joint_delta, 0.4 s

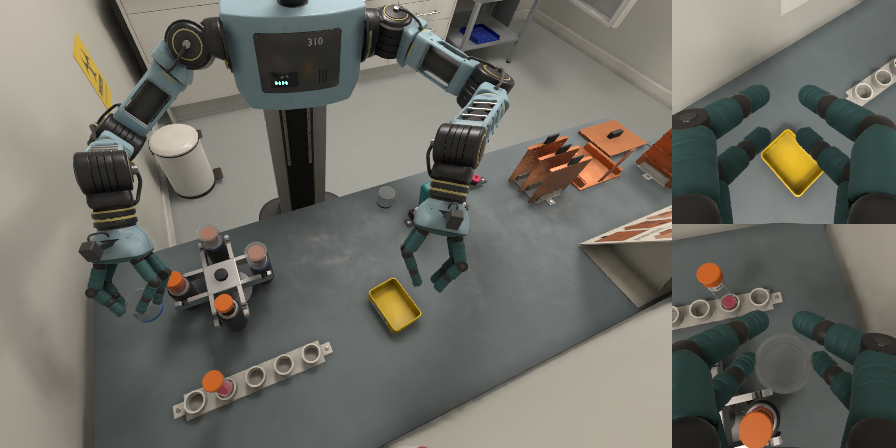R joints 30 50 -11 107 -139 79 -67, 601 -364 1005, 72 -3 -70, -4 -100 1, 15, tips 19 -18 128, 19 14 127, -19 29 131, -19 -29 131. L joints 80 39 -69 87 -116 61 -67, 671 126 1046, 65 -30 -69, -43 -90 0, 19, tips 19 18 131, 19 -18 131, -19 -18 131, -19 18 131. Torso joints 671. Base. Camera 861 -94 1541, -55 15 -82, 22 98 4

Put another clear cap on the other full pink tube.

R383536565670494552602499t500500500i500500500m500484496r500516496 L500499500498500500499500t500500500i500500500m500500500r500500500 B500500500
